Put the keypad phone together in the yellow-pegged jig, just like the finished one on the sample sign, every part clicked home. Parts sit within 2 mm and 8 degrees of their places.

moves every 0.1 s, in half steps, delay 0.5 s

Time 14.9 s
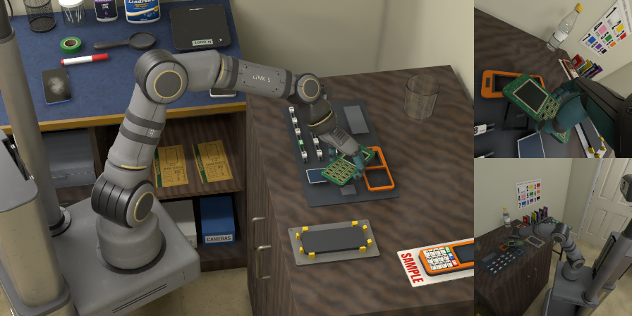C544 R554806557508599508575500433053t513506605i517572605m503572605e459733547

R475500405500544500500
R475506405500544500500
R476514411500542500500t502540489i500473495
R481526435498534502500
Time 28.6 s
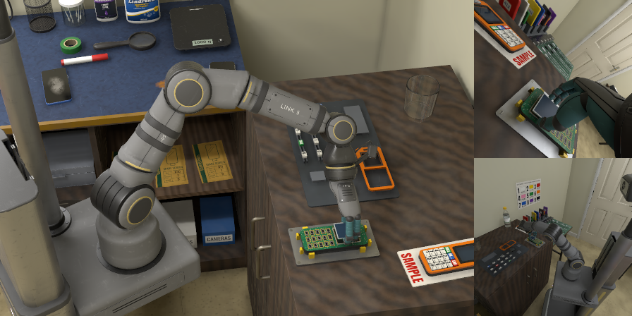C544 R552812518499600500514500401038t513513605i518564605m503564605e472739547

Rt501505500i499496500m500498500
Rt500502500i500499500m500499500
Rt500499500i500501500m500501500
Rt500499500i500502500m500502500
Rt500498500i500502500m500502500
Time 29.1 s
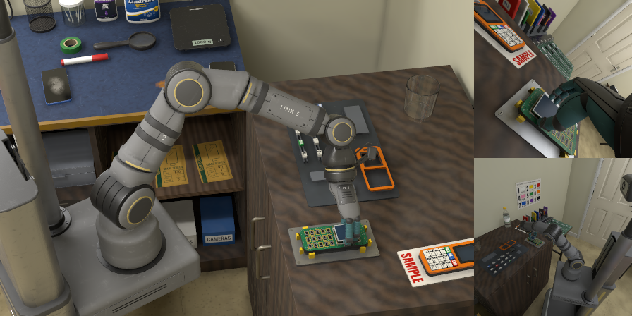C544 R552813517500600500514500401038t513513605i518564605m503564605e472739547

Rt500498500i500503500m500503500
Rt500495500i500505500m500505500
Rt500497500
Ri500503500
hold
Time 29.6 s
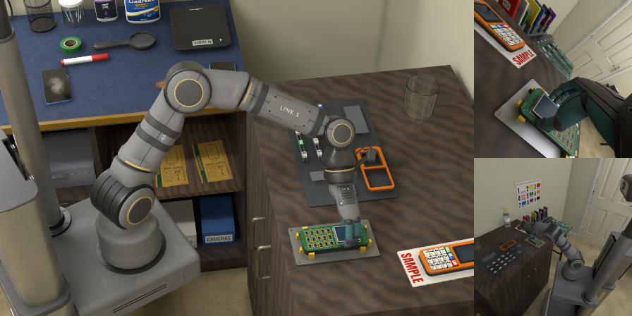C544 R552813517500600500514500401041t513511605i518565605m503566605e472739547

hold
R500494500
R498488502t500502500i500498500m500497500
Rt500508500i500492500m500492500
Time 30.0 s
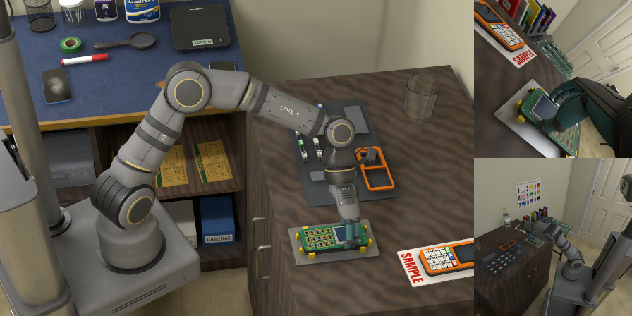C544 R552813517500600500514500401050t513508605i518570605m503571605e472739547

Rt500511500i500488500m500488500
Rt500511500i500488500m500488500
Rt500509500i500494500m500495500
Rt500504500i500496500m500496500
Rt500501500m500499500
Rt500504499i500495499m500496499
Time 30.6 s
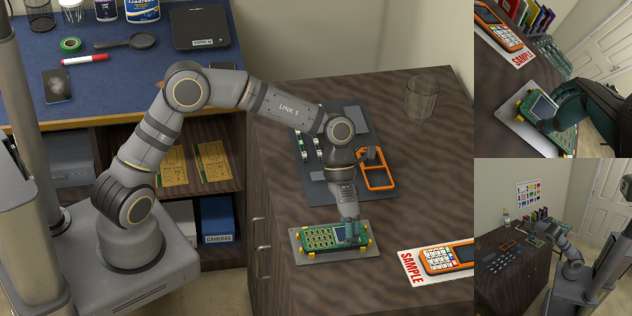C544 R552811517500600500514500401045t513510605i518568606m503568605e471739547

Rt500502500i500499500m500499500
R502502500
R502506500
R502510500
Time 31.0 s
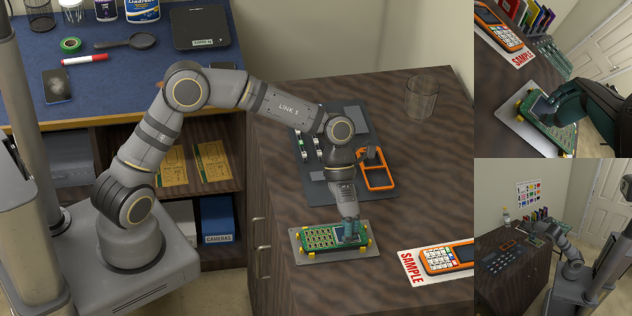C544 R552811517500600500514500401023t513521605i518557606m503557605e471739547

R500514500
R500520500
R500524500
R500524500t500500499i500501500
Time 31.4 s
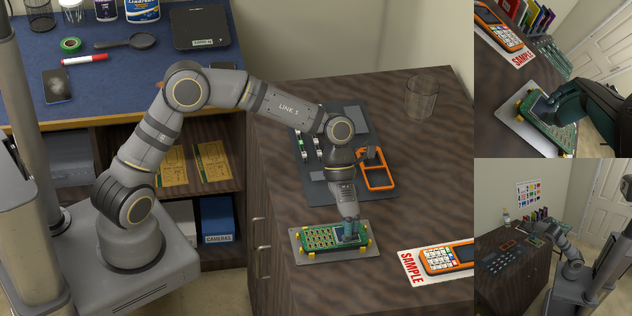C544 R552812517500600500514500401020t513523605i518555605m503556605e472739547

hold
hold
Rt500501500
Rt500502500i500499500
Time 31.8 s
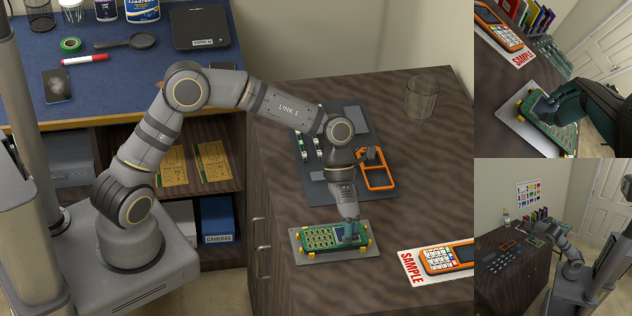C544 R552812517501600500514500401020t513523605i518555605m503555605e472739547

Rt501506499i500497499m500499500
hold
R500520500
R502512500
R502504498i500499500
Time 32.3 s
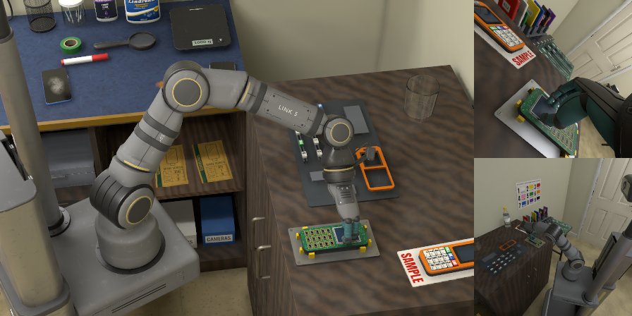C544 R552812517502600500514500401020t513522604i518555605m503555605e472739547

R502496498t500503500i500501501m500500501
R502490498t500499501i500504501m500502501
R500482500t500495501i500506501m500504501
R500476500
R500474500
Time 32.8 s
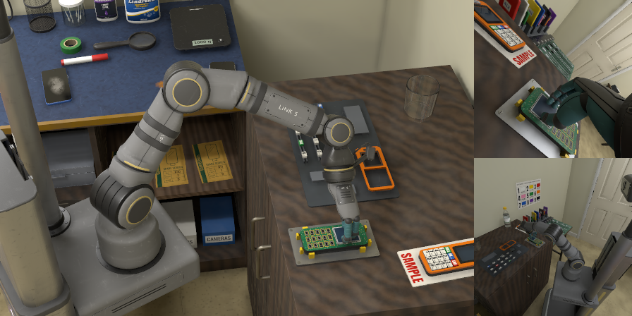C544 R552812518501600501514501401017t513524603i518552604m503554604e472739547

R500476500m500501500
R500484500
hold
hold
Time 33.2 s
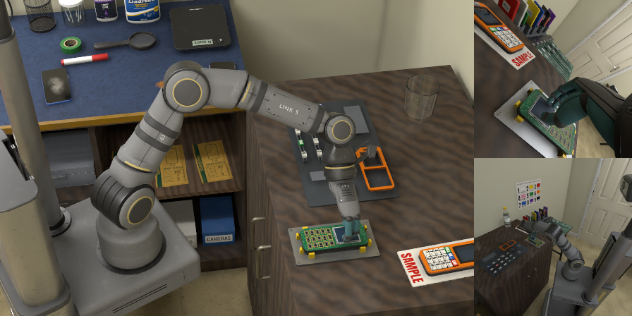C544 R552810517500600500514500401022t513522604i518557605m503557605e471739546

hold
hold
hold
hold
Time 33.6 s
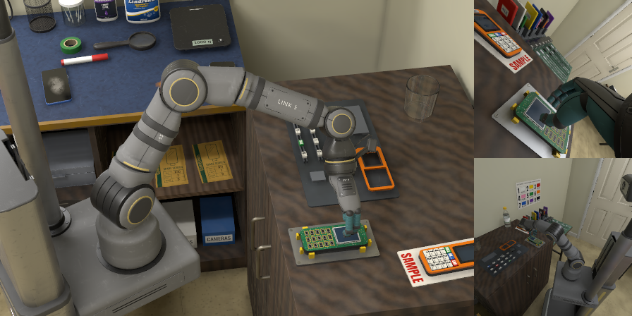C544 R552807517501600500514500401024t513521604i518558605m503558605e470738546

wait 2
Rt500499501i500502501
Rt500492502i499509502m500493495
Rt499482501i497520501m501482481
Rt500474499i496526498m501480468
Rt500476497i496522496m501487467
Ri498513497m501496477
Rm501498490
Rm500499495
Ri499500500m500500497
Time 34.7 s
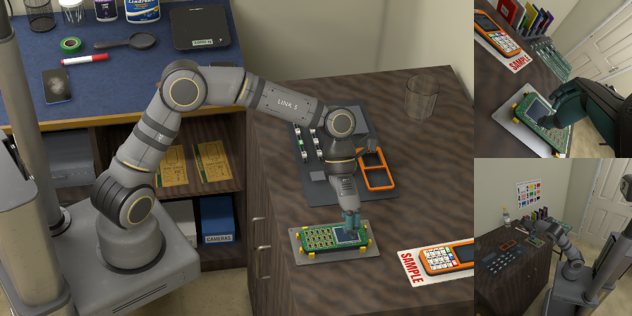C544 R552807517500600500514500401036t512510606i516572607m504545594e470738546

hold
R500500504500498500500t500509502i499491502
R495498518500490500500t500515502i500488502
R490498535500480500500t500516501i500489501
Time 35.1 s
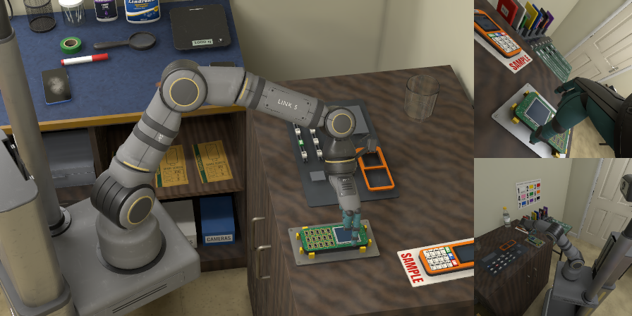C544 R552807517500600500514500401060t512490603i513589604m505536565e470738546

R485498549500470500500t500512500i500489500
R486498557500466500500t500510500i500490500
R484498561500464500500t500512500i500489500
R484498563500462502500t500512500i500489500
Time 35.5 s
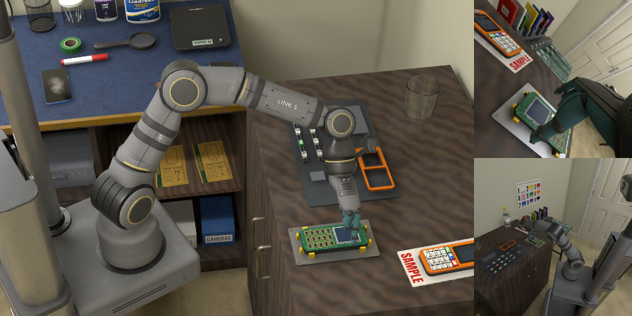C544 R552807518500600500515500401054t512494604i512585605m505537563e470738546

R484500563500462502500t500510500i500489500
R484500563500462500500t500509500i500488500
R484500563500462500500t500501499i500496499
R482500563500462500500t500500499i500498500
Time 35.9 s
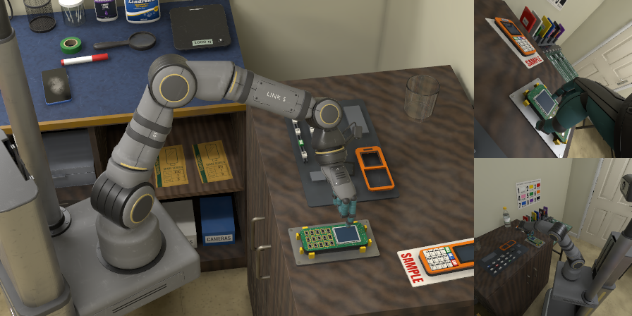C544 R549806528501600500535500406029t512511605i513569606m505537563e463734546

R484500563500462500500t500503500i500497500
R484500561500464500500t500504499i500495499m500500499
R484500561500462502500t500499501i500498500
R484500563502462502500t500499500i500499500m500499500
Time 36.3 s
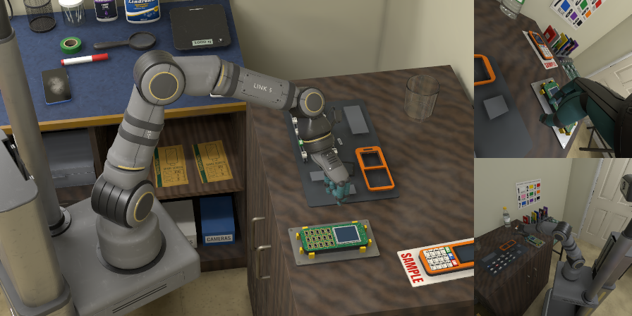C544 R546806538500600500554500416013t513522605i513557606m505537563e459731544

R484500561502462500500t500503499i500497499m500500499
R482500563502462500500t500503500i500499500m500500501
R484498561500462500500t500504499i500497499m500501500
R484498561500462500500t501505499i501495499m500500498
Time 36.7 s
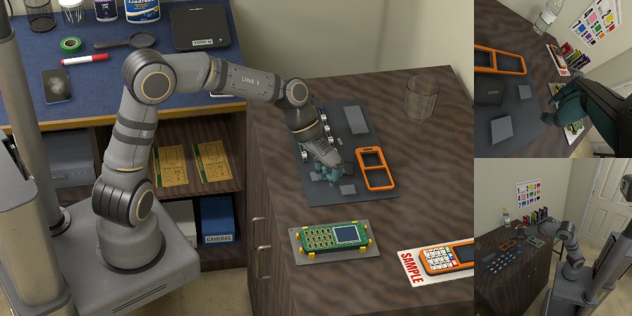C544 R543806550500600499572499431008t513524604i513554605m505537562e454729542

R484500561500464500500t500499500i500502500m500500501
R484500563500464500500t500498501i500503501m500500501
R484500563500462500500i499504501
R484502563502462500500
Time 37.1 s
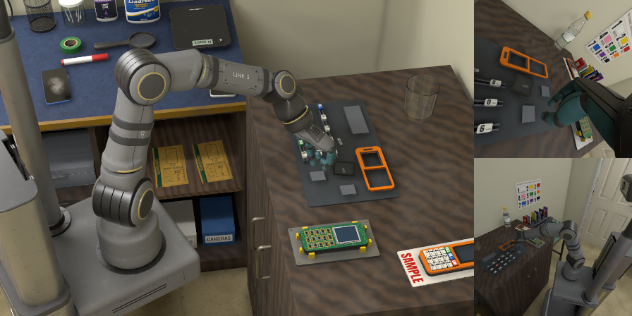C544 R540806561500600500587500450007t513525604i513552605m505536562e452728541

R484504561502462500500
R484508559500462502500
R486516557500462502500
R488526551500464500500
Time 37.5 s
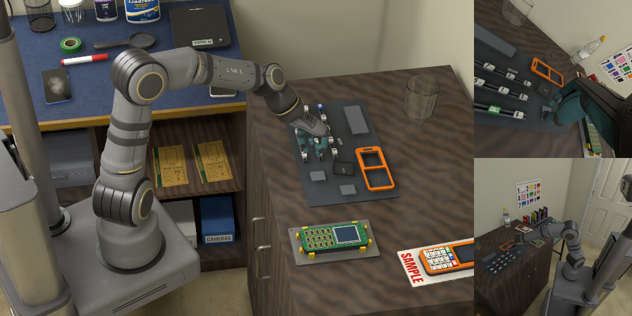C544 R537806573500600499596500472007t513525604i513553605m505537562e450727540

R492534533502472500500
R497534512502480500500
R500520502
hold
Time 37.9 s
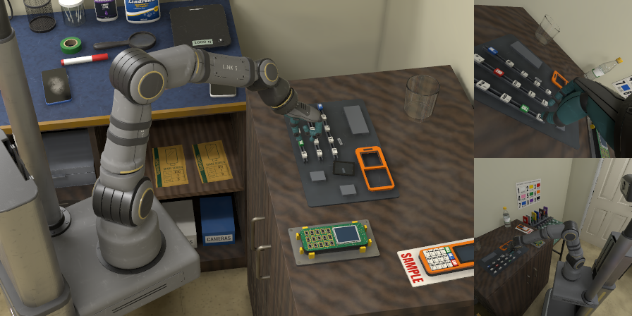C544 R534808585500600499600500499008t513525605i513553605m505537562e450728541

hold
hold
R502500498
hold
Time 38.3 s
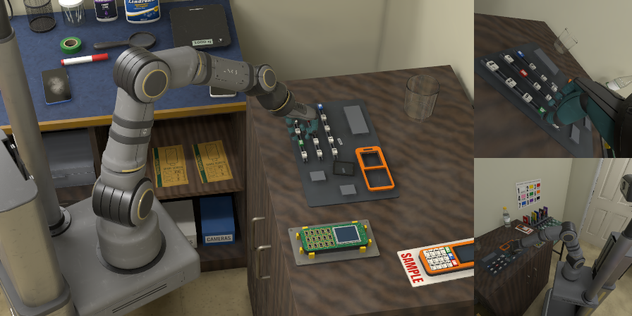C544 R532813590500600500599500513008t513525605i513553605m505537562e451729543

R502500498
R502500498
hold
hold
R500506498
R500514498
R500518498
R500516500
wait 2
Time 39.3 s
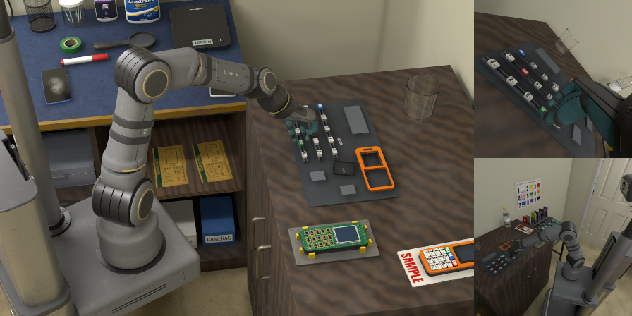C544 R532814590500600500599500513008t513525605i513553605m505537562e452729543

hold
Rt500503500i500498500
Rt500506500i501496500
Ri501495500
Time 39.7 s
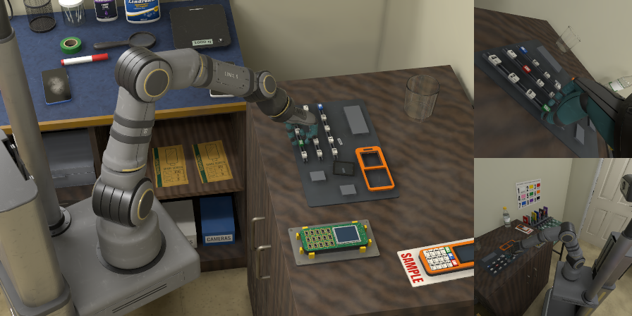C544 R532816589500600500599500513008t513525605i513553605m505537562e452729544

Rt500505500i501495500
Rt500505500i500495500
Rt500504499i500497499m500500499
R500498498t500505498i500496498m500500497
R500486498t500508498i501493498
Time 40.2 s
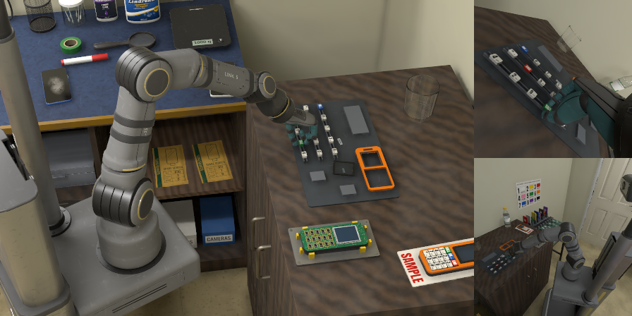C544 R532817590500600500599500513002t513529605i513550605m505537562e452729544

R501470492m500500497
R508458465m500500497
R513458433
R517468401
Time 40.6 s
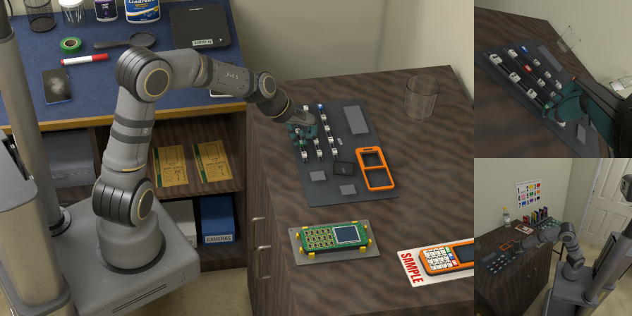C544 R532816590500600500599500513001t513530605i513549606m505537561e452729544

R518482382
R519492374
R521498370
R521500370498500502500
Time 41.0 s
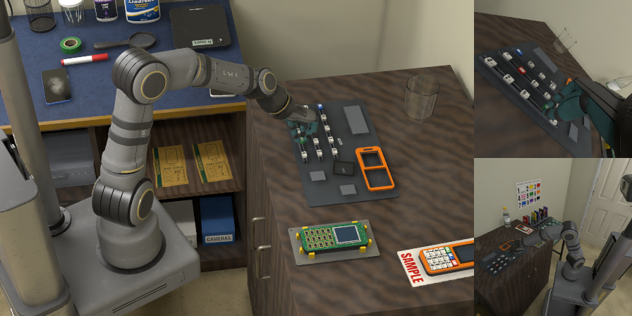C544 R533811586500600500599500513000t512531605i513549606m505537558e451728541

R521500370
R521500372
R521500374
R519502376
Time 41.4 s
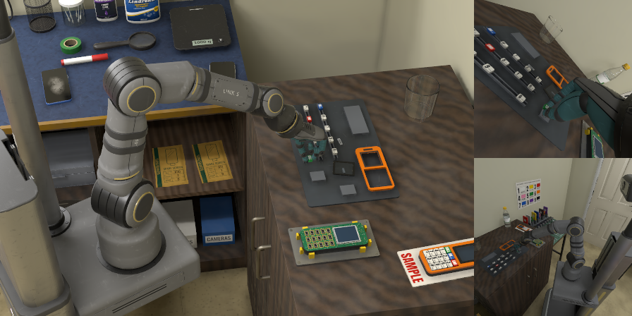C544 R536808562500600501599500513000t512531605i513549606m505537557e448724527

R518504384
R516510409
R512516439
R508514469
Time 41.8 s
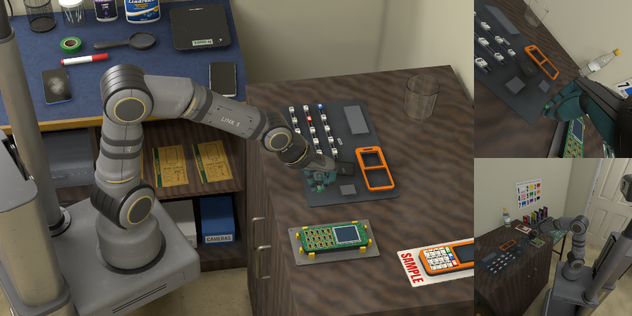C544 R539808542500600500599500513000t512531605i513549606m505537557e447724523

hold
hold
hold
hold
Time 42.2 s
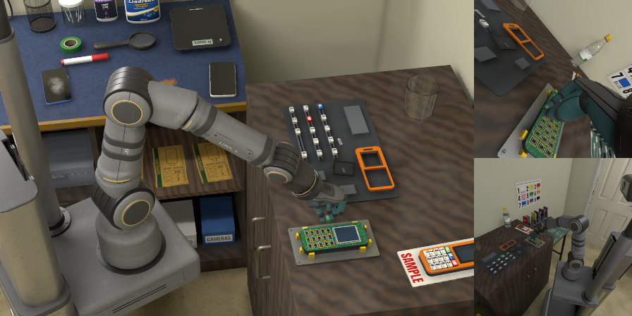C544 R543810522499600500599501513000t512531605i513549606m505537557e449724522

Rt502507498m500500499
R500500502
hold
R500500502
R500500502
hold
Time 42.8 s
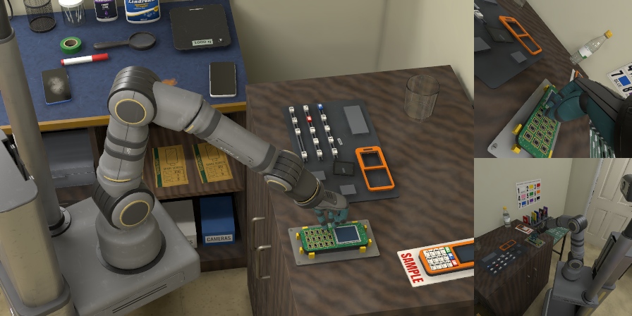C544 R543810520500600500599500513000t512531605i513549606m505537557e450724522

hold
hold
R500502500
R500504500
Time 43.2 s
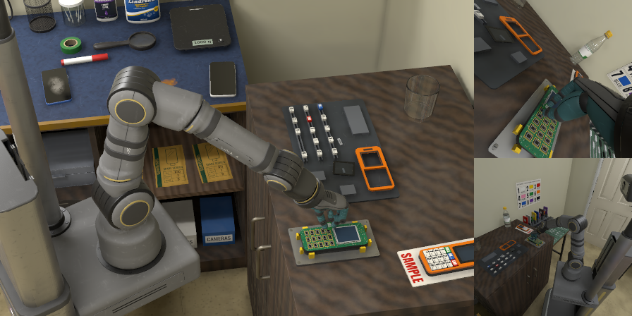C544 R543810520500600500599500513000t513531605i513549606m505537557e450724522

R500506500
R500506500
hold
R500502500t500505498i501494498
Rt500502500i500498500
